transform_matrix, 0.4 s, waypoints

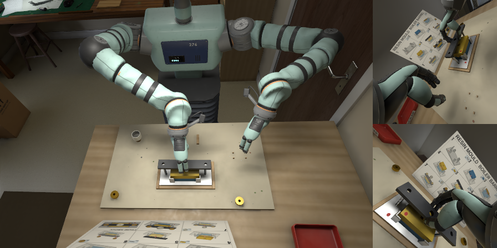R 568 2 991, 1 0 -100, 100 -1 1, 26, tips 14 22 104, 21 60 105, 6 60 105. L 520 212 1031, 0 0 -100, -86 50 0, 26, tips 12 -20 104, 20 -58 105, 6 -58 106. Base. Camera 907 63 1683, -59 -7 -81, -2 100 -7
right matrix: 0.013 1.000 0.008 0.568 1.000 -0.013 0.002 0.002 0.002 0.008 -1.000 0.991; gripper: 0.026; thumb: 0.014 0.022 0.104; index: 0.021 0.060 0.105; middle: 0.006 0.060 0.105
left matrix: -0.503 -0.864 -0.004 0.520 -0.864 0.503 -0.004 0.212 0.006 0.002 -1.000 1.031; gripper: 0.026; thumb: 0.012 -0.020 0.104; index: 0.020 -0.058 0.105; middle: 0.006 -0.058 0.106
base: 0.000 0.000 0.000

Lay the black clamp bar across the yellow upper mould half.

right matrix: -0.004 1.000 0.019 0.568 1.000 0.004 0.002 0.000 0.002 0.019 -1.000 0.986; gripper: 0.011; thumb: 0.018 0.058 0.086; index: 0.018 0.039 0.099; middle: 0.005 0.041 0.097
left matrix: -0.501 -0.866 -0.005 0.520 -0.866 0.501 -0.004 0.211 0.006 0.003 -1.000 1.031; index: 0.020 -0.057 0.105
